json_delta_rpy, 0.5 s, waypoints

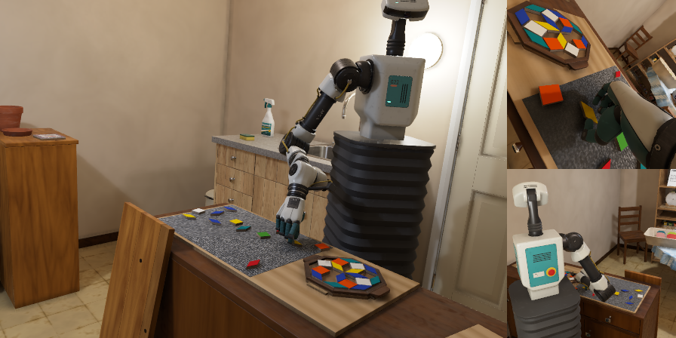R 332 -388 20, 0 0 -100, 91 -41 0, 19, tips 16 23 107, 17 71 108, 6 43 74, -10 40 66, -21 39 60. Base. Camera 1486 -641 496, -97 10 -21, 8 99 7

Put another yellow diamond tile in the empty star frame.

{"arm": {"position": {"x": 1.2, "y": 1.6, "z": -7.9}, "grip": 0.11, "thumb": {"thumb_x": 1.0, "thumb_y": 5.0, "thumb_z": 0.0}, "index": {"index_x": 1.0, "index_y": -5.0, "index_z": 0.0}, "middle": {"middle_x": 0.0, "middle_y": -0.2, "middle_z": -0.5}, "ring": {"ring_x": 0.0, "ring_y": 0.0, "ring_z": 0.2}, "little": {"little_x": 0.2, "little_y": 0.0, "little_z": 0.0}}, "base": {"forward": -0.2, "left": 0.0, "turn_left": 0.0}}
